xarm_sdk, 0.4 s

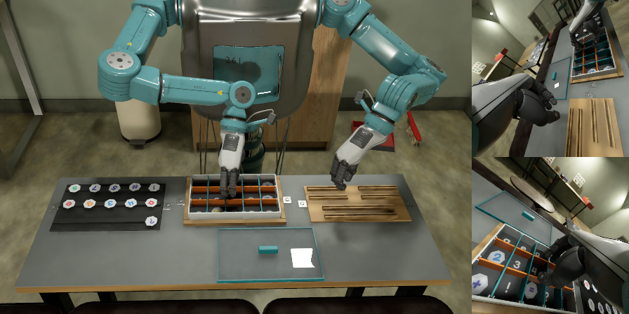R 477 -52 50, 6 0 -100, 95 -30 6, 33, tips 15 23 124, 23 70 125, 6 71 125. L 528 202 118, 0 -1 -100, -64 77 0, 12, tips 13 -33 124, 21 -61 125, 4 -61 125. Base. Camera 1209 -75 784, -75 3 -66, 3 100 1
right.set_servo_cartesian([476.6, -52.2, 50.3, 176.8, -0.8, 72.8])
right.set_gripper_position(289)
right.move_thumb(15.4, 23.0, 123.8)
right.move_index(23.4, 70.4, 125.2)
right.move_middle(6.3, 70.9, 125.2)
left.set_servo_cartesian([528.2, 202.3, 117.9, -179.8, -0.2, -140.0])
left.set_gripper_position(111)
left.move_thumb(13.0, -33.3, 124.2)
left.move_index(20.9, -61.0, 125.2)
left.move_middle(4.1, -60.7, 125.1)
base.move(0.0, 0.0, 0.0)

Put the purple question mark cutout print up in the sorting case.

right.set_servo_cartesian([522.1, -143.6, 50.5, 174.4, -0.7, 86.4])
right.set_gripper_position(287)
right.move_thumb(15.6, 22.8, 123.9)
right.move_index(23.6, 69.8, 125.3)
right.move_middle(6.2, 71.0, 125.2)
left.set_servo_cartesian([528.1, 202.3, 117.8, -179.8, -0.2, -140.0])
left.set_gripper_position(113)
left.move_thumb(13.1, -33.4, 123.9)
left.move_index(21.0, -61.5, 125.2)
left.move_middle(4.3, -60.8, 125.6)
base.move(-0.1, 0.1, 0.0)
